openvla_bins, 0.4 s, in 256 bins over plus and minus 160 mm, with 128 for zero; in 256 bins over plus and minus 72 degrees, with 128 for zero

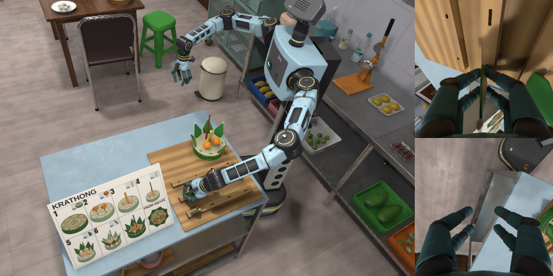R -148 -324 1756, -12 77 62, 73 49 -47, 36, tips 19 -26 131, 19 26 131, -19 26 131, -19 -26 131. L -82 245 1372, -55 36 76, 37 91 -17, 1, tips 19 7 130, 19 -10 131, -19 -8 131, -19 7 131. Base. Camera 2076, 11 -65 -75

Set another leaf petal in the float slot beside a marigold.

128 128 128 128 128 128 82 128 128 128 128 128 128 128 128 128 128 128 128 154 72 138 127 138 132 0 128 128 128 128 128 128 128 128 128 128 128 128 128 128 128
